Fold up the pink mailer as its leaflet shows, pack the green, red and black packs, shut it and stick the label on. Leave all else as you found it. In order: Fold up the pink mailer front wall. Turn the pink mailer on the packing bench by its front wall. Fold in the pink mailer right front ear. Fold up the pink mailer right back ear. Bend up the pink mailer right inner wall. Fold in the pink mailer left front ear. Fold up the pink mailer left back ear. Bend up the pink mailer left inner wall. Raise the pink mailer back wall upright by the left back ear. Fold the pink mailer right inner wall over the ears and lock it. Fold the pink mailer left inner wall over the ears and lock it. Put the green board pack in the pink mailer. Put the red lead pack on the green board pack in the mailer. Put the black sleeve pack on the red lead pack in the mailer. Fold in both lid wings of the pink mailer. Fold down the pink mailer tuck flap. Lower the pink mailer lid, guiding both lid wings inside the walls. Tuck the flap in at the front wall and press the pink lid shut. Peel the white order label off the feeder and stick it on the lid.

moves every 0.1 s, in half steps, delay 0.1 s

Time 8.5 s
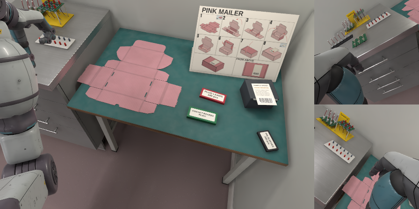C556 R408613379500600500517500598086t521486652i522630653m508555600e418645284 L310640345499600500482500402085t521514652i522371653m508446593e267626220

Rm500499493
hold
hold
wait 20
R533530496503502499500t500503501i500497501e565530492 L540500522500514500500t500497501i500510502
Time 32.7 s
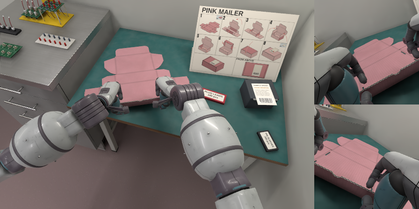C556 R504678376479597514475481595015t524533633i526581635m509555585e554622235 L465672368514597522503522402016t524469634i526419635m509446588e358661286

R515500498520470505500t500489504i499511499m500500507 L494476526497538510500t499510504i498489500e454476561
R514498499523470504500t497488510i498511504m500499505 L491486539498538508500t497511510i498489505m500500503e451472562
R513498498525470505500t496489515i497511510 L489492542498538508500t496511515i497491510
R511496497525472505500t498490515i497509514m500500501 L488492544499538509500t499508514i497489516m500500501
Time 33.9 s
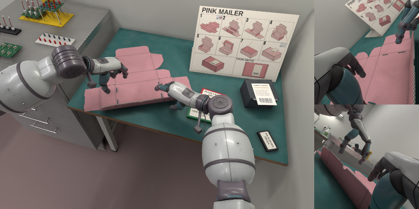C556 R511675374452577543435436541057t522504653i521610654m509554593e542635235 L459668391504599511428510432053t522493653i521392655m509446593e335638322

L496520523499536509500e485460540
R500502500500498500500 L498530515499536509500
L498534511499538509500
L500542504497538510500
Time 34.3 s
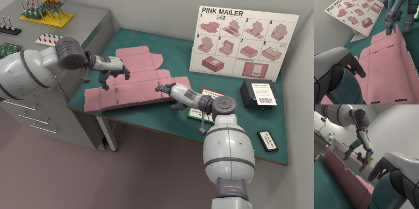C556 R511675374450575544434435538057t522505653i521610654m509554593e541636236 L458673394499599510412504454053t521492653i521392655m509446593e333631329

L502546501497534510500
L502542501499528506500
L500540500500520504500
L500534500
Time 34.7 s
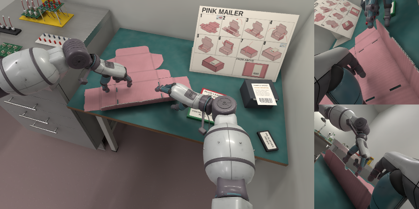C556 R511675374451575543434435538057t522505653i521610654m509554593e541636236 L458682394495599510404498473053t521492653i521392655m509446593e335628332

R500498500 L501530498
L501520498
hold
L498518499498500503500i501498500
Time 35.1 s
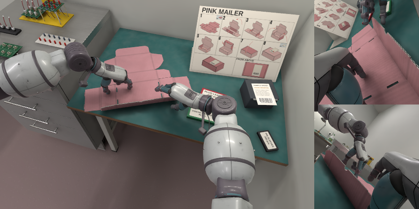C556 R511674374451575543434435538057t522505653i521610654m509554593e541636236 L458684394496599510403499474052t521492653i520393655m509446593e336629331

hold
Li502498500
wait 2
R501500505 Lt501500501i503498500
hold
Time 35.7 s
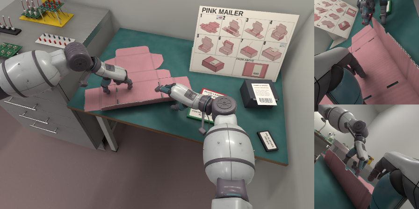C556 R511675374451575543434435538057t522505653i521610654m509554593e541636237 L458684394496599510404499474052t521492653i520393654m509446593e336629331

Lt501501501
L498518499i502498500
hold
R504492512499494497500 Lt500501500
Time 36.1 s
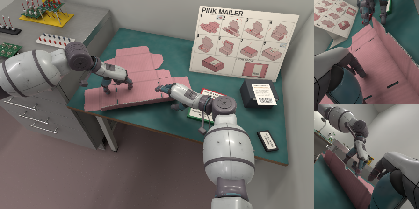C556 R511675374451575543434435538057t522505653i521610654m509554593e541636237 L458684394496599510404498473052t522492654i522392654m509446593e336629332

R507480527497484493500 Li502498501
R505476543496474488500
R496488549493468484500 Lt500502499
R484496546496464484500e502464606
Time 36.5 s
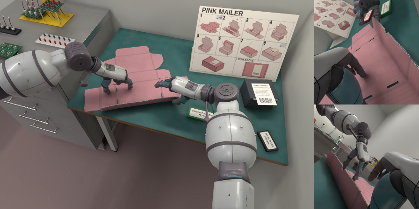C556 R512672381450580533424441527057t522505653i521610654m509554593e543631252 L458684394496599510404499474052t522492654i522392655m509446593e336629332

R473492542497462486500 Li501498500
R463486534499462490500t499501500
R451484527501462491500 Li501497500
R443488513500460493500t498503500
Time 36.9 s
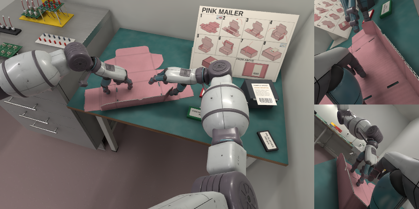C556 R505670387449584519415448506059t522503653i521610654m509554593e540625272 L458684394497599510404499474053t522493653i522393655m509446593e335629331

R438492498500460493500
R439500482500460493500t498504500
R442508468500460496500
R451514461499470497500
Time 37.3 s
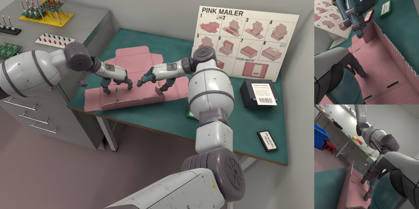C556 R492669383450586506415452480057t520505653i521610654m509554593e535624281 L458684394497599510404499474053t522492653i522392655m509446593e335629331

R463518457498484499500t501503501e502510480 Lt500501501
R479516464498494499500
R491508483t502501501
Li500497500
